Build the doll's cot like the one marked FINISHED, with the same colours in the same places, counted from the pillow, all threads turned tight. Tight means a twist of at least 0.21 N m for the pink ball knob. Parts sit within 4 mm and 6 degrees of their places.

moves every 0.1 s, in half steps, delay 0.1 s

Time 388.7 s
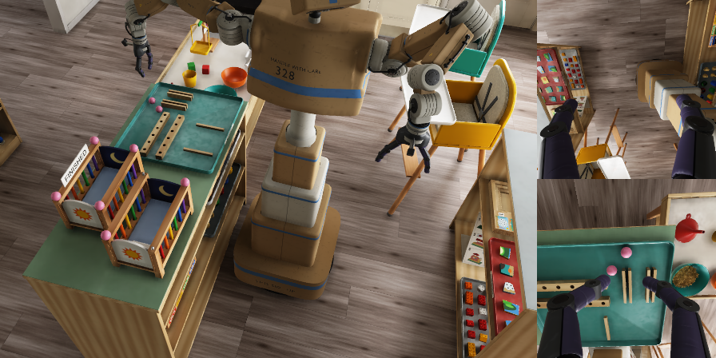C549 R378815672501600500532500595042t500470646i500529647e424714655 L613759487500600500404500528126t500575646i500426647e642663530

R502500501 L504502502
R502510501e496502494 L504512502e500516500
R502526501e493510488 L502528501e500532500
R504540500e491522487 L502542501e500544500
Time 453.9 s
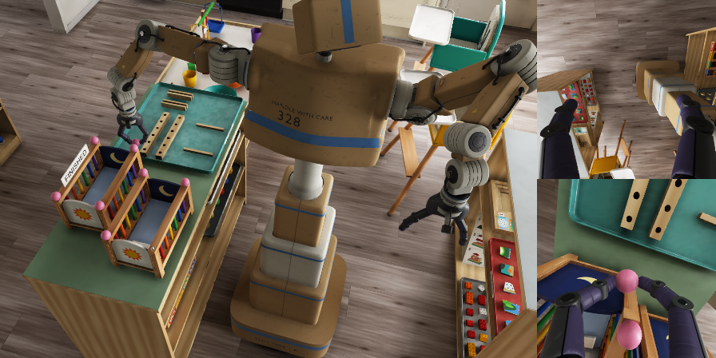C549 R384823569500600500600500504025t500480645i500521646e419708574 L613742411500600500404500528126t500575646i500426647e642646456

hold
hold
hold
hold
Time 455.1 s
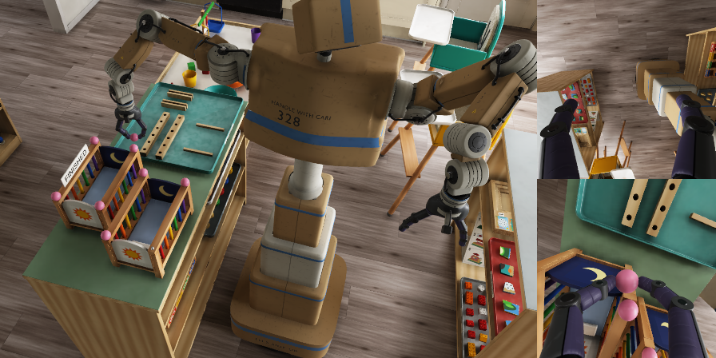C549 R384811567500600500600500506025t500480645i500521646e421702576 L613742411500600500404500528126t500575646i500426647e642646454

R527454411500454500500e495476491
R533478394498446499500e483496479
R534490390498444499500e475504468
R534494390500444500500e469506459
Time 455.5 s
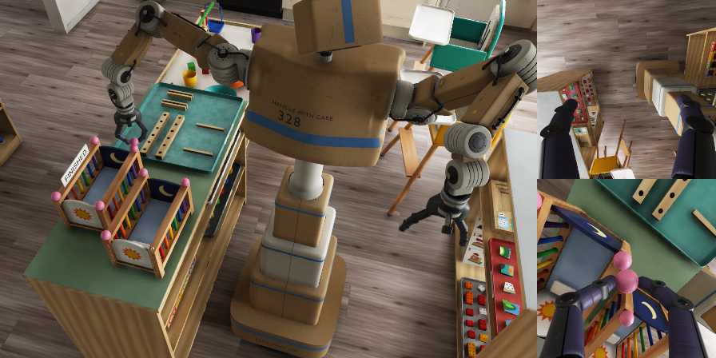C549 R390803549500600500593500538025t500480645i500521646e421695575 L613742411500600500404500528126t500575646i500426647e641646454

R534494390500444500500e467514453
R536494391498444499500e467518449
R536494391498444499500e466524442
R535494393500446500500
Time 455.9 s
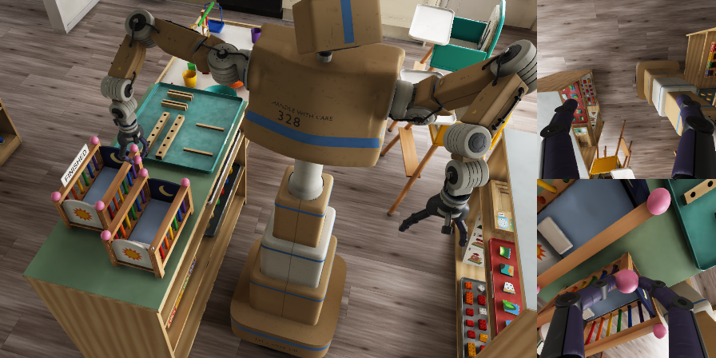C549 R396803526500600500571500571025t500480645i500521646e414698566 L613742411500600500404500528126t500575646i500426647e641646454

R535494388500444500500
R537496389500444500500
R536494391498446499500
R535494393498446499500
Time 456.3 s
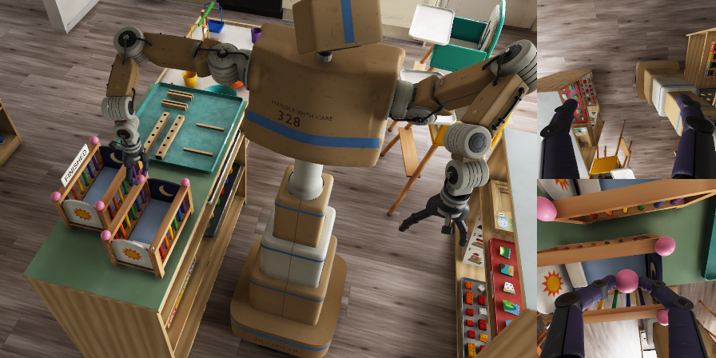C549 R403802503500600500538500593025t500480645i500521646e407703551 L613742411500600500404500528126t500575646i500426647e642646454

R534494390500444500500t500515495i500475490
R534494390499444502500
R534494390499444502500
R535494393499446502500
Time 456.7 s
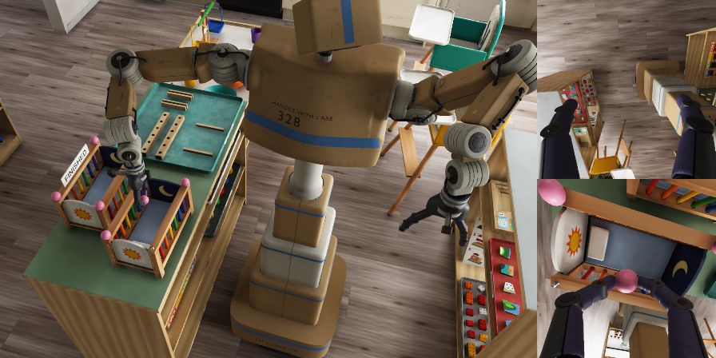C549 R410802480500600500499500600025t500479646i500520646e405709531 L613742411500600500404500528126t500575646i500426647e642646455

R536494391500444500500
R534494396500446500500e526502389
R533494403500450500500e533490394
R525492423497462501500e529490421
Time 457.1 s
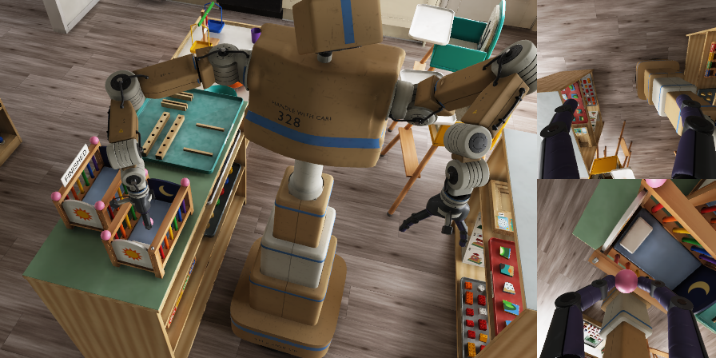C549 R417801458500600500461500592025t500479646i500520646e408711509 L613742411500600500404500528126t500575646i500426647e642646455

R518494449497474501500e523494442
R508496477497486501500
hold
hold
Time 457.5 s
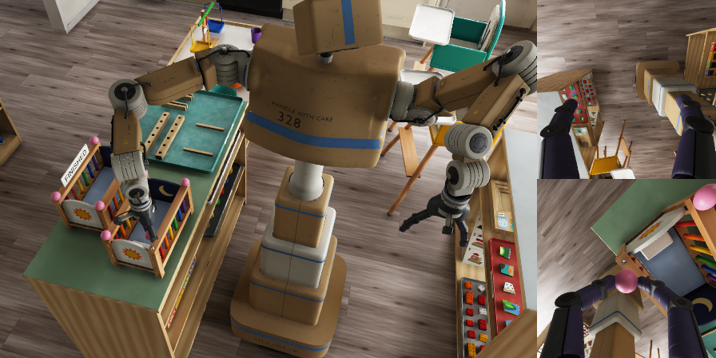C549 R420801448500600499446501584025t500479646i500520646e413710497 L613742411500600500404500528126t500575646i500426647e642646455

hold
hold
hold
R501498503
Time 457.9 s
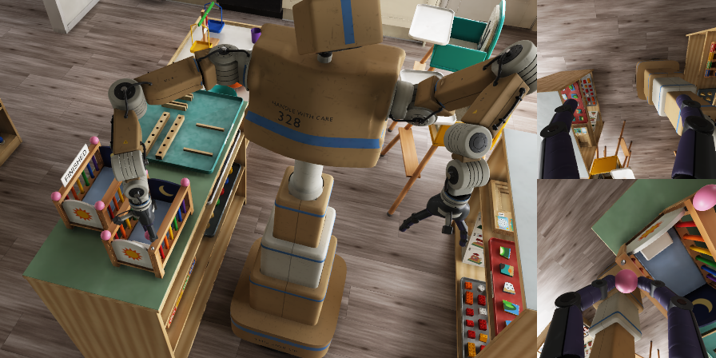C549 R420801448500600499446501584025t500479646i500520646e413710497 L613742411500600500404500528126t500575646i500426647e642646455

R498498504
hold
hold
hold
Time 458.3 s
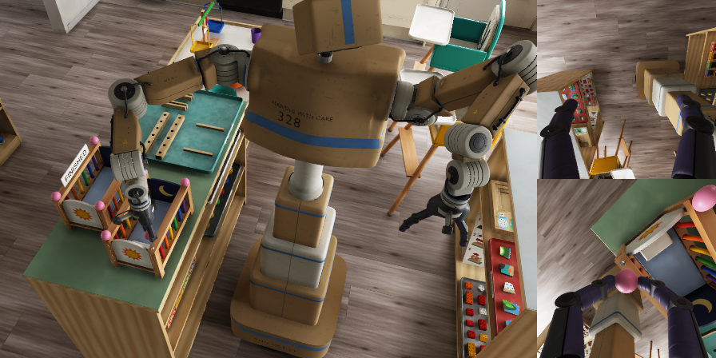C549 R420801448500600499446501584025t500479646i500520646e413710497 L613742411500600500404500528126t500575646i500426647e642646455

R504510497
R504522491502500501500
R502536490
R502540490
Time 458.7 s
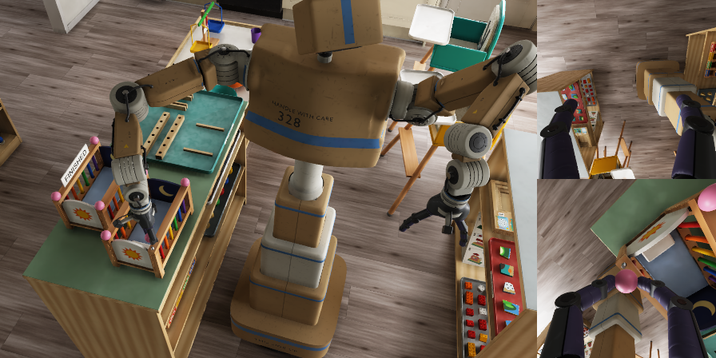C549 R420804447500600500446500584025t500479646i500520646e414711496 L613742411500600500404500528126t500575646i500426647e642646455

R502536496
R502524501
R501510503
hold
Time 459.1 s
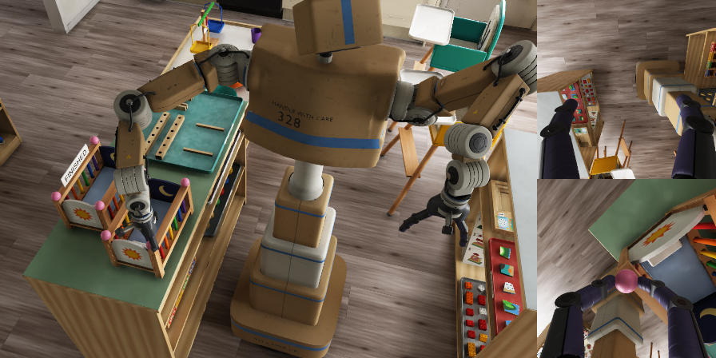C549 R420812446500600500446500584025t500479646i500520646e416715493 L613742411500600500404500528126t500575646i500426647e642646455

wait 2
R503500504
R503502504
R503504504
R503504504
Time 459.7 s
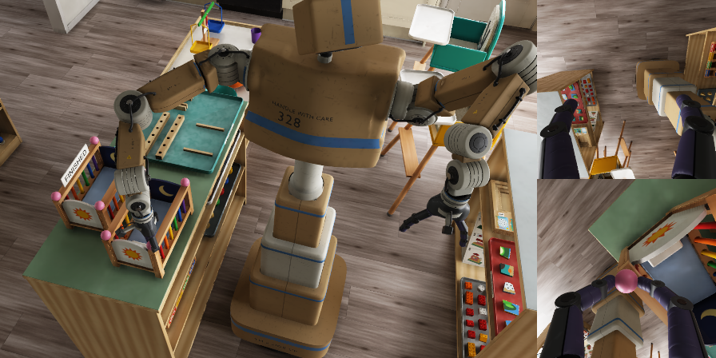C549 R420812446500600500446500584025t500479646i500520646e416716493 L613742411500600500404500528126t500575646i500426647e642646455

hold
hold
hold
R501502503
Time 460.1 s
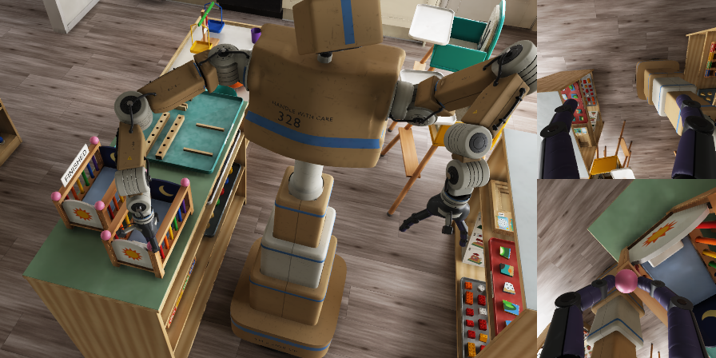C549 R420813446500600500446500584025t500479646i500520646e416716493 L613742411500600500404500528126t500575646i500426647e642646455

R499506502500506500500
R501504503500538500500
R504504502500576500500
R502504501500604500500
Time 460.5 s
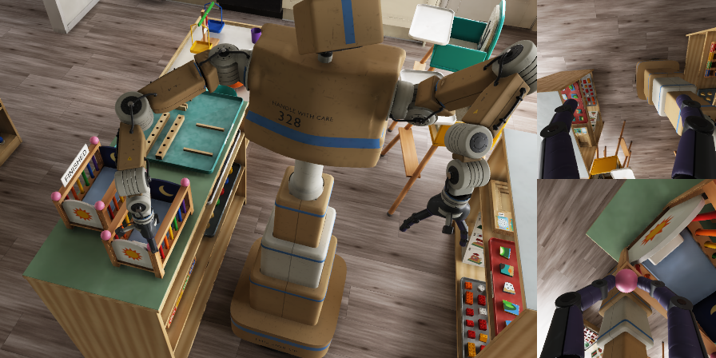C549 R420813446500600500461500592024t500479646i500520646e417717493 L613742411500600500404500528126t500575646i500426647e642646455

R504504502500620500500
R504504502500628500500
R504504502498630499500
R503504499498628499500
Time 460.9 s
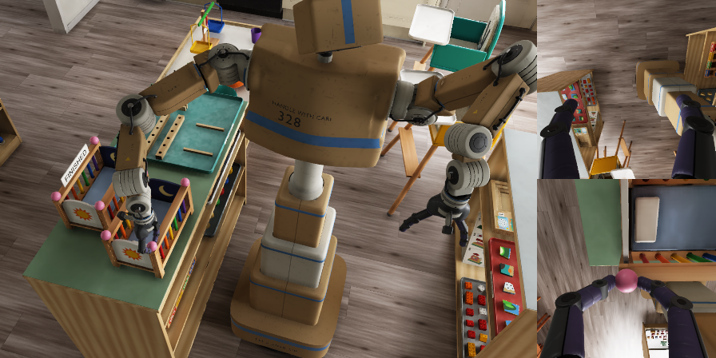C549 R420814446500600500542500591024t500479646i500520646e417720494 L613742411500600500404500528126t500575646i500426647e642646455

R503504499500630500500
R503504499500628500500
R503504499500630500500e506504492
R501504498498630499500
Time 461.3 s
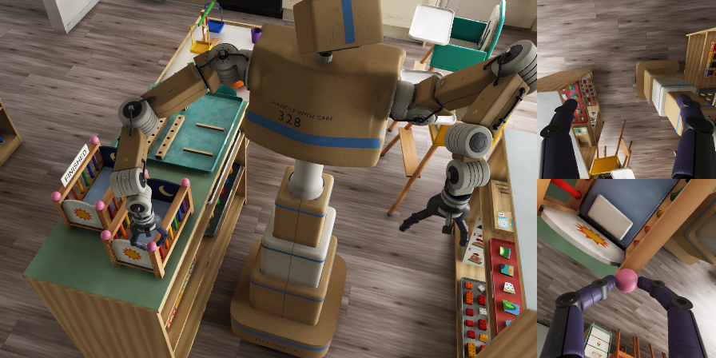C549 R420814446499600500597501524024t500479646i500520646e418724494 L613742411500600500404500528126t500575646i500426647e642646455

R501504498498628499500e503500493
R501504498500628500500
R501504498500630500500e505502494
R498504499498628499500t500516494i500478491
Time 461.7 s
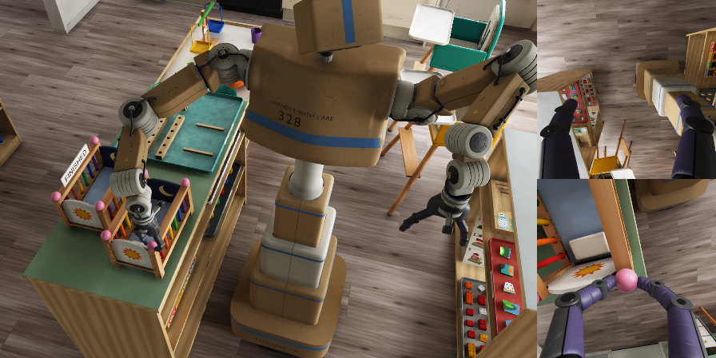C549 R420814446500600501579501438024t500479646i500519645e418724494 L613742411500600500404500528126t500575646i500426647e642646455

R498504499498626499500e502500496
R498504499498630499500
R498504499500628500500e504502497
R499504502500630500500e502500501
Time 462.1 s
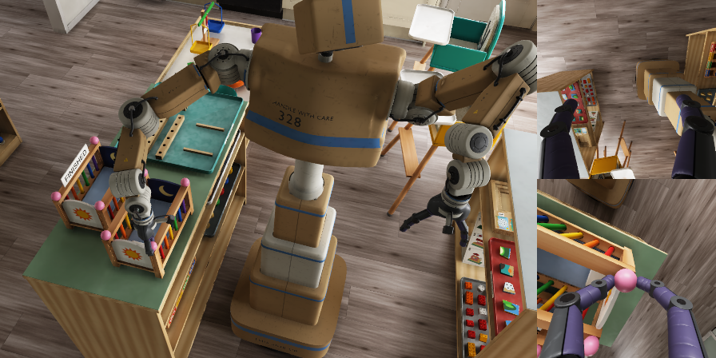C549 R420814446500600500502500400024t500478646i500519645e418724494 L613742411500600500404500528126t500575646i500426647e642646455

R499504502500626500500
R499504502497618501500
R499504502497602501500t500513496i500484495
R499504502498568499500t500505499i500494499
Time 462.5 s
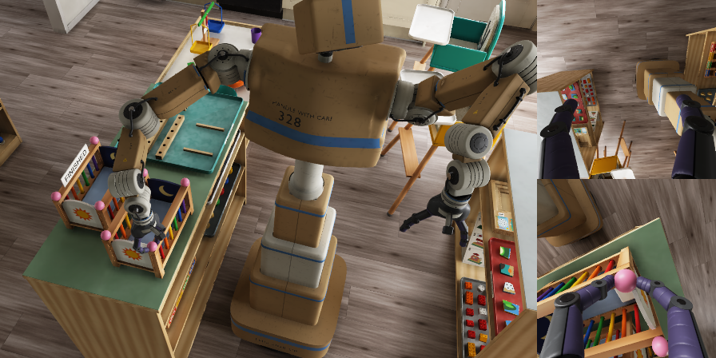C549 R420814446500600500427500432024t500478646i500519645e418725494 L613742411500600500404500528126t500575646i500426647e642646455

R499504502500538500500t500499500i500501500e503498495
Rt500497500i500503500
Rt500497500i500503500
hold
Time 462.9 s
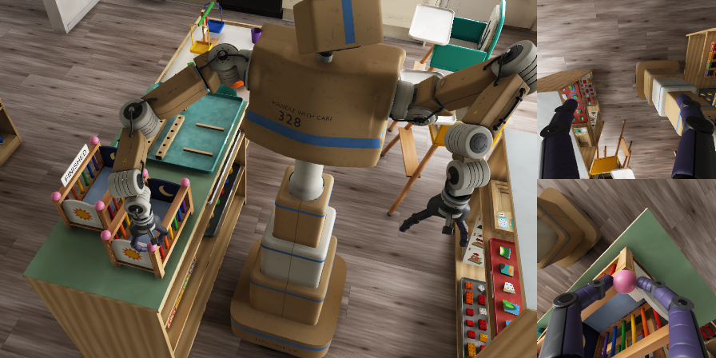C549 R420814446500600500413500451030t500475646i500521646e418725494 L613742411500600500404500528126t500575646i500426647e642646455

hold
Ri500501500
hold
R503496504
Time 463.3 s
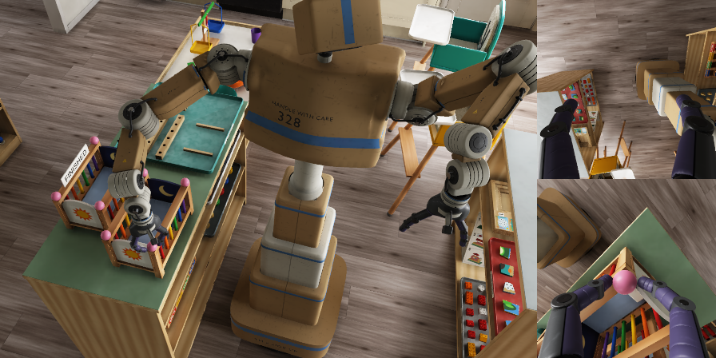C549 R420815446500600500413500451032t500474646i500523646e418725495 L613742411500600500404500528126t500575646i500426647e642646455

Ri500501500
R501496503i500502501
Rt500499500i500503501
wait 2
R503496504500452500500
R503494504500402500500
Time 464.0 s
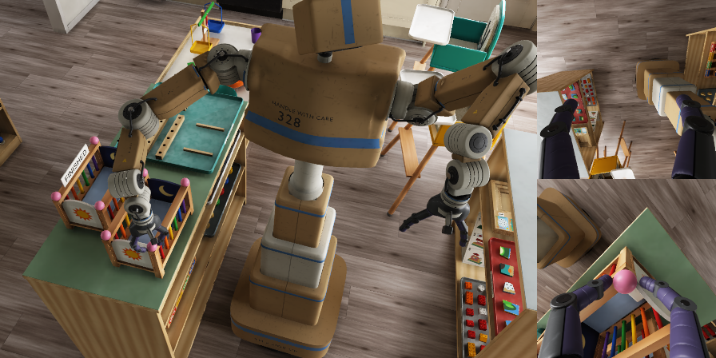C549 R420814446500600500413500451036t500473646i500525647e418725495 L613742411500600500404500528126t500575646i500426647e642646455

R505494503500376500500
R505494503500374500500
R504496502500374500500
R501496503498372499500
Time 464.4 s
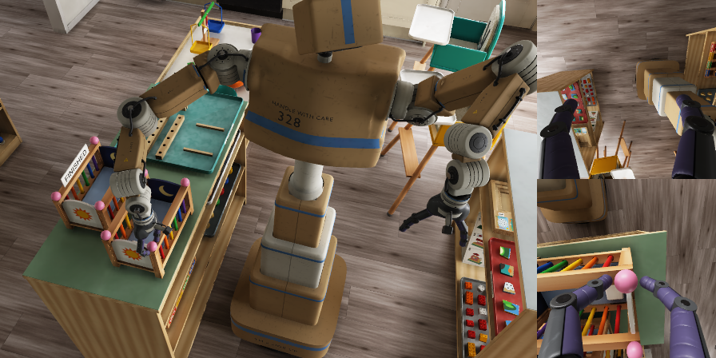C549 R420814446500600500470500405036t500473646i500526647e417723494 L613742411500600500404500528126t500575646i500426647e642646455

R501496503498372499500
R503496504500374500500e501480489
R504498502500372500500
R502496501500374500500
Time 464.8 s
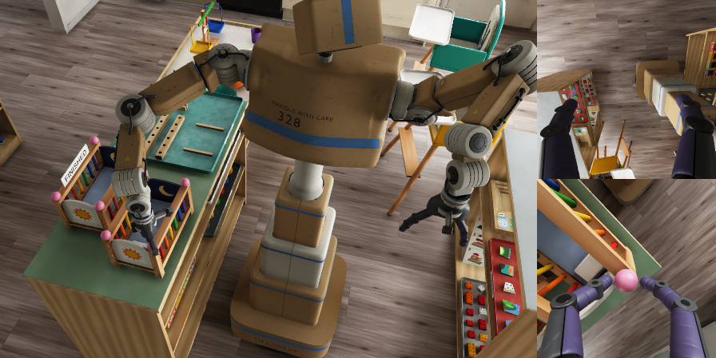C549 R420814446500600500557500418036t500473646i500526647e417720494 L613742411500600500404500528126t500575646i500426647e642646455

R501496503500372500500
R501496503500372500500
R501498503500374500500
R501498503499372502500e504478486
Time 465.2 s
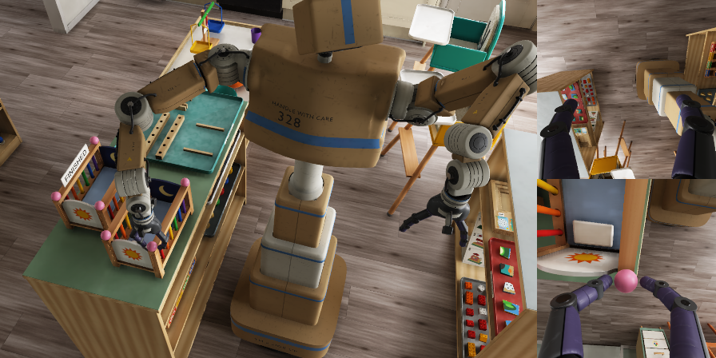C549 R420814446500600500600500492036t500473646i500526647e417716492 L613742411500600500404500528126t500575646i500426647e642646455

R503498504499374502500
R503496504500372500500
R501496503500372500500
R502496501500374500500
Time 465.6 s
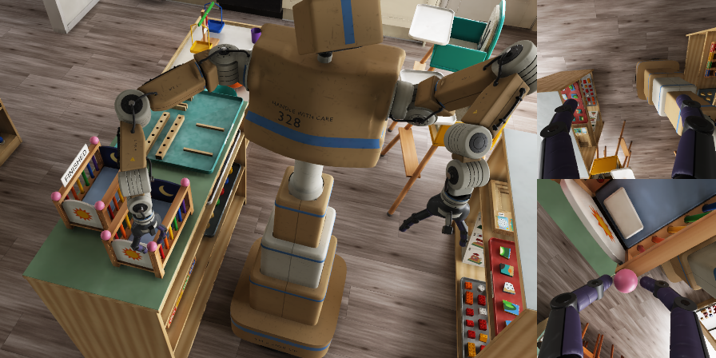C549 R420814446500600500568500573036t500473646i500526647e417712491 L613742411500600500404500528126t500575646i500426647e642646455

R501496503500374500500
R501498503500372500500t500505500i500495500
R501498503500374500500e505494494
R501496503500382500500t500505500i500495500
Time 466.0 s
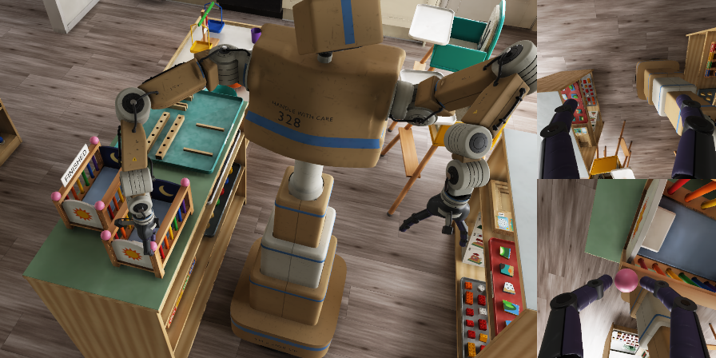C549 R420814446500600500485500599035t500474646i500525647e418709489 L613742411500600500404500528126t500575646i500426647e642646455

R501496503500424500500t500504499i500494498
R501496503500478500500t500512496i500483494
R501498503500544500500t500519492i500473488
R501498503498594499500t500517493i500475489
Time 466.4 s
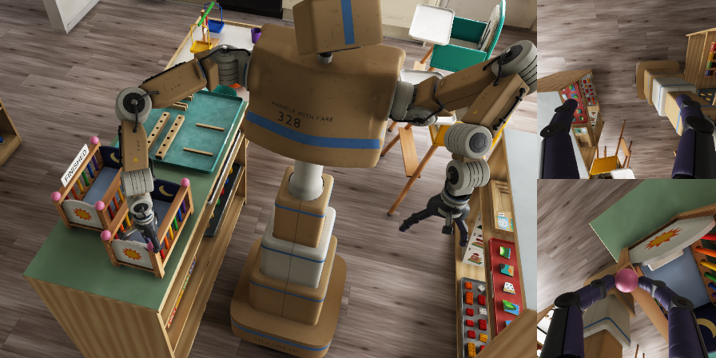C549 R420814446500600500436500577027t500478646i500521646e418708488 L613742411500600500404500528126t500575646i500426647e642646455

R501498503500620500500t500517494i500475490
R501498503500626500500t500516494i500476491 L501498503
R501498503500628500500i500477491
R501498503500628500500t500515494
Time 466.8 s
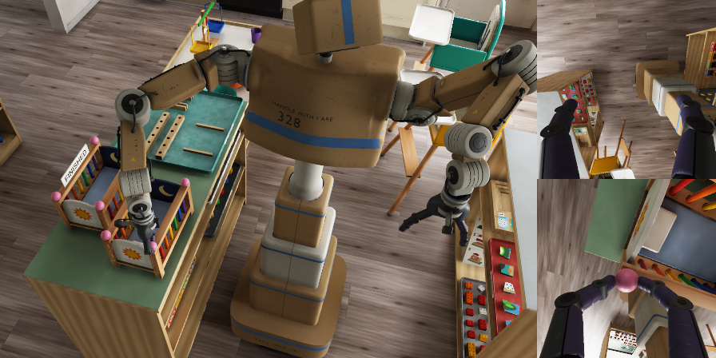C549 R420814446500600500505500600025t500479645i500520646e417712490 L613742411500600500404500528126t500575646i500426647e642646455

R501498503500628500500t500515495i500478492
R503498504500628500500t500514495i500479492
R503498504500628500500
R503498504500628500500t500514495i500480493
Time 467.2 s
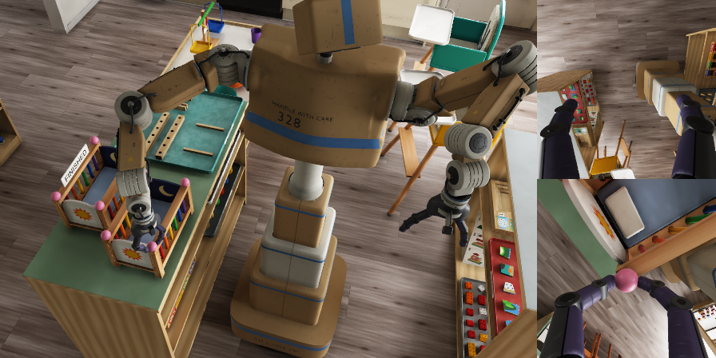C549 R420814446500600500582500558025t500479646i500520646e416716492 L613742411500600500404500528126t500575646i500426647e642646455

R503498504500626500500i500481493e504510495
R503498504500628500500t500513495
R503498504500624500500i500482493
R503498504500626500500t500513496
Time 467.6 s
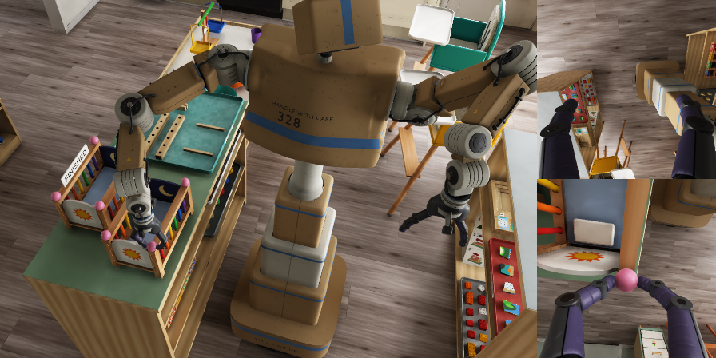C549 R420814446500600500596500472025t500479646i500520646e417718493 L613742411500600500404500528126t500575646i500426647e642646455

R503498504500626500500
R503498504500628500500
R503498504500626500500
R503498504498626499500e504508497
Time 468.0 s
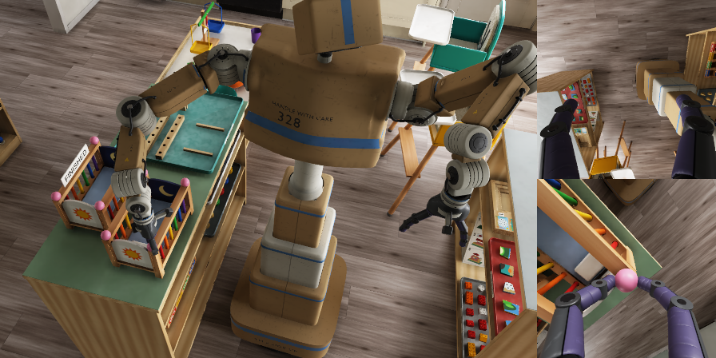C549 R420814446500600500538500407025t500479646i500520646e417722494 L613742411500600500404500528126t500575646i500426647e642646455

R504498502498628499500t500512496i500483494
R504498502500626500500t500511496e504500495
R504498502500624500500
R504498502500618500500t500508497i500487496
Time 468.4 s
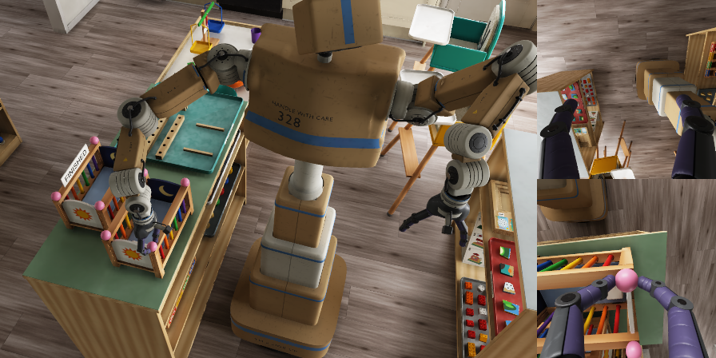C549 R420814446500600500452500412025t500479646i500521646e417724495 L613742411500600500404500528126t500575646i500426647e642646455

R504498502498582499500t500503499i500496499
R504498502498542499500t500499500i500501500
R502498501500514500500t500497500i500503500
Rt500496500i500503500
